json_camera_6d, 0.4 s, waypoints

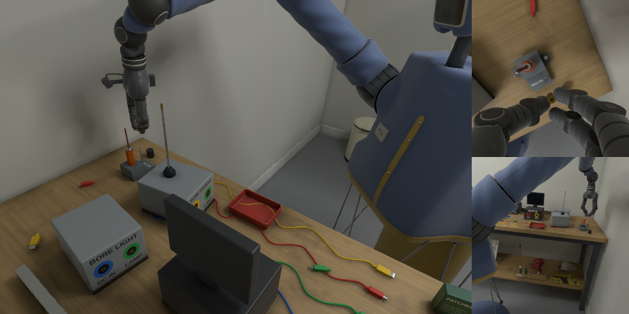R -284 -96 865, -10 80 59, -40 -58 71, 0, tips 0 -12 177, 15 13 178, -15 8 177. Base. Camera 552, 3 -84 -55
{"arm": {"position": [-0.284, -0.096, 0.865], "rotation": [-0.910, 0.166, -0.379, -0.401, -0.579, 0.710], "gripper": 0.000, "thumb": [0.000, -0.012, 0.177], "index": [0.015, 0.013, 0.178], "middle": [-0.015, 0.008, 0.177]}, "base": [0.000, 0.000, 0.000]}

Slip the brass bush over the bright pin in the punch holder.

{"arm": {"position": [-0.285, -0.061, 0.888], "rotation": [-0.911, 0.166, -0.378, -0.401, -0.578, 0.711], "gripper": 0.000, "thumb": [0.000, -0.009, 0.175], "index": [0.015, 0.008, 0.177], "middle": [-0.015, 0.009, 0.177]}, "base": [0.000, 0.000, -0.001]}
